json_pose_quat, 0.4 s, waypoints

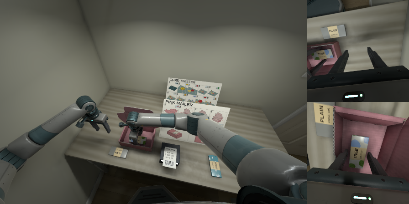R 501 75 19, 0 0 -100, 96 -28 0, 71. L 534 295 131, 0 0 -100, 28 96 0, 70. Base. Camera 135 -5 807, 68 -6 -73, -9 -100 0
{"right": {"position": [0.501, 0.075, 0.019], "rotation": [0.001, 0.801, 0.599, 0.000], "gripper": 0.071}, "left": {"position": [0.534, 0.295, 0.131], "rotation": [0.000, -0.142, -0.990, 0.001], "gripper": 0.070}, "base": [0.000, 0.000, 0.000]}

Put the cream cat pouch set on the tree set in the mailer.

{"right": {"position": [0.500, 0.075, 0.035], "rotation": [-0.001, 0.800, 0.600, -0.001], "gripper": 0.070}, "left": {"position": [0.534, 0.294, 0.131]}}
